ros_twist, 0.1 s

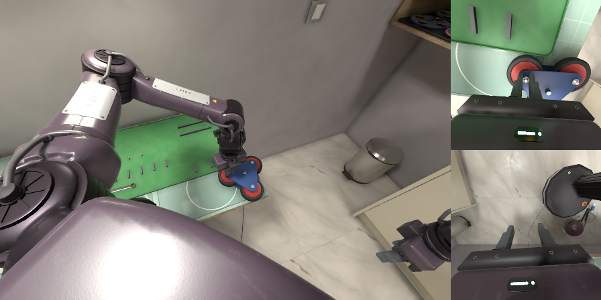R 371 -290 973, 0 1 -100, -82 57 0, 50. L 422 196 856, 0 0 -100, 81 -58 0, 12. Base. Head 30 54. Camera 119 36 1475, 51 29 -81, 50 -87 0

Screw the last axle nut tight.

right_twist: {linear: {x: 0.000, y: 0.000, z: 0.000}, angular: {x: 0.00, y: 0.00, z: 0.00}}
right_gripper: {position: 0.050}
left_twist: {linear: {x: 0.000, y: 0.000, z: 0.000}, angular: {x: 0.00, y: 0.00, z: -2.15}}
left_gripper: {position: 0.000}
cmd_vel: {linear: {x: 0.000, y: 0.000}, angular: {z: 0.00}}
head: {pan: 0.00, tilt: 0.00}
